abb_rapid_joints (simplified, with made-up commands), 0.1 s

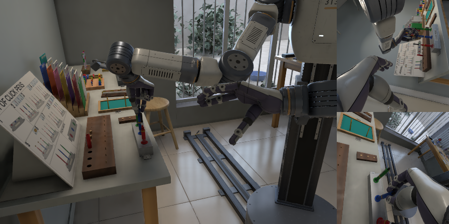R joints 59 10 67 69 -88 -112 99, 386 -605 130, 0 0 -100, -100 -2 0, 6, tips 15 35 124, 24 55 125, 7 57 126, -10 43 56, -22 42 51. L joints 53 -6 -61 63 108 -32 -110, 563 -299 208, 48 -71 -52, 51 71 -49, 96, tips 15 12 123, 21 -106 124, 4 -106 125, -13 -107 122, -28 -104 102. Torso joints 716. Base. Camera 1085 -207 453, -85 -35 -39, -36 93 -4
T_ROB_R: MoveAbsJ [58.9,9.8,67.0,69.1,-87.7,-112.0,99.4], v10, fine, tool0;
T_ROB_R: g_MoveTo 6.3;
T_ROB_R: Set_thumb [15.4,34.6,124.4];
T_ROB_R: Set_index [23.8,55.0,124.6];
T_ROB_R: Set_middle [6.8,56.8,125.7];
T_ROB_R: Set_ring [-10.1,42.6,55.9];
T_ROB_R: Set_little [-21.9,41.9,51.1];
T_ROB_L: MoveAbsJ [53.5,-6.2,-61.4,62.9,107.9,-32.4,-110.1], v10, fine, tool0;
T_ROB_L: g_MoveTo 96.0;
T_ROB_L: Set_thumb [15.1,12.0,123.1];
T_ROB_L: Set_index [21.1,-105.7,124.2];
T_ROB_L: Set_middle [4.0,-106.2,125.3];
T_ROB_L: Set_ring [-12.5,-106.9,121.5];
T_ROB_L: Set_little [-28.1,-104.4,102.2];
Set_torso [715.8];
Set_base [0.0,0.0,0.0];

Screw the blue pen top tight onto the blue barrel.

T_ROB_R: MoveAbsJ [59.3,8.1,68.2,70.8,-89.5,-108.8,95.7], v80, fine, tool0;
T_ROB_R: g_MoveTo 16.8;
T_ROB_R: Set_thumb [15.3,28.1,124.4];
T_ROB_R: Set_index [24.3,62.6,125.1];
T_ROB_R: Set_middle [6.7,64.5,125.7];
T_ROB_R: Set_ring [-10.2,42.7,57.2];
T_ROB_R: Set_little [-21.3,41.3,51.3];
T_ROB_L: MoveAbsJ [53.3,-6.2,-61.4,62.9,107.9,-32.4,-110.3], v10, fine, tool0;
Set_torso [717.1];
Set_base [0.1,0.1,0.0];
